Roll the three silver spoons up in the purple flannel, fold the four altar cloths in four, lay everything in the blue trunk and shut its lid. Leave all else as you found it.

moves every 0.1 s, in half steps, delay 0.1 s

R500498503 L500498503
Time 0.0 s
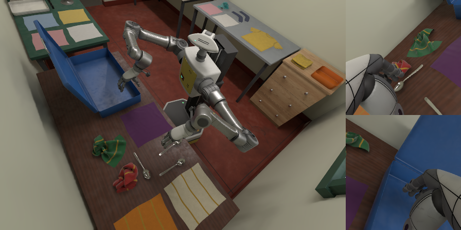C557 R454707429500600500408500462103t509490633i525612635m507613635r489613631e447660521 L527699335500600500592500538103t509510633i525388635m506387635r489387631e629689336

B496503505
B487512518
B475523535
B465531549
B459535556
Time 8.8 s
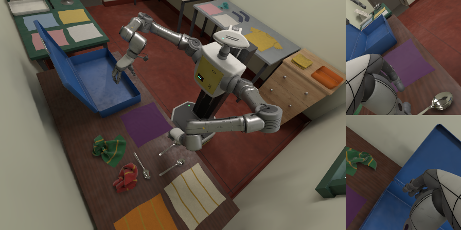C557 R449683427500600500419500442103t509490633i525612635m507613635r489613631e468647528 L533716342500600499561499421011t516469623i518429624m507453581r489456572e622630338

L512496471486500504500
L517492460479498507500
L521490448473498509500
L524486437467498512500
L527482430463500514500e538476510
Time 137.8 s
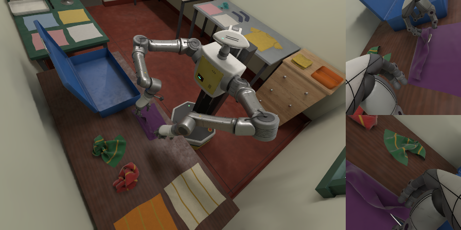C557 R480731395508599506421510440041t514522634i526580636m507579635r489544571e467666488 L517720349509600498597491476059t512487634i526412635m507411635r489457571e617633329

R511502483
R506504489499502502500t500501500m500499500
R502508497t500502500i500498500m500499500
R502512501t500501500i500499500
R500518503t500501500
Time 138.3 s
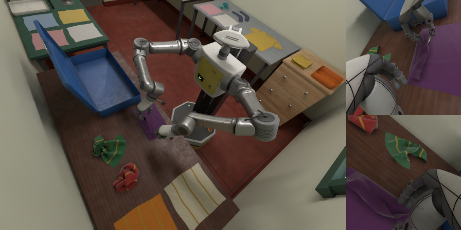C557 R482732391507600505419509442036t514524634i526576636m507577635r489544571e468667484 L517720349508600498597491476059t512487634i526412635m507411635r489457571e617633329

R499524502
R499528502
R502526501e501528498
R502516501e500518497
Re498510499
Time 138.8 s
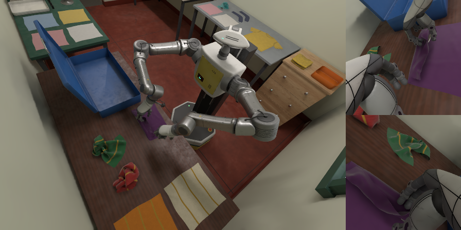C557 R482739391507600505419509442035t514525634i526576636m507577635r489544571e468672484 L517720349508600498597491476059t512487634i526412635m507411635r489457571e617633329

R500498503
hold
hold
Rt500502500i500498500m500499500
Rt501505500i500494500m500496500
Rm500496500
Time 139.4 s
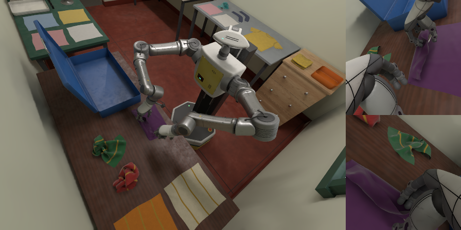C557 R482739391507600505419509442033t514526634i526575636m507576635r489544571e468672484 L517720349508600498597491476059t512487634i526412635m507411635r489457571e617633329

Rt501505500i500494500m500496500
Rt501504500i500494500m500496500
Rt501504500i500494500m500496500
Rt501504500i500494500m500496500
Rt501504500i500494500m500496500
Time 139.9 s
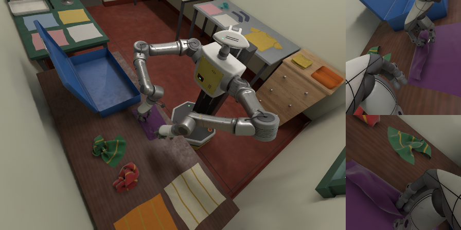C557 R482739391507600505419509442018t516533634i526565636m507569635r489544571e468672484 L517720349508600498597491476059t512487634i526412635m507411635r489457571e617633329

Rt501504500i500494499m500496500
Rt501504500i500493499m500495500
Rt501504500i500494500m500495500
Rt501504500m500495500
Rt501504500i500495499m500495500
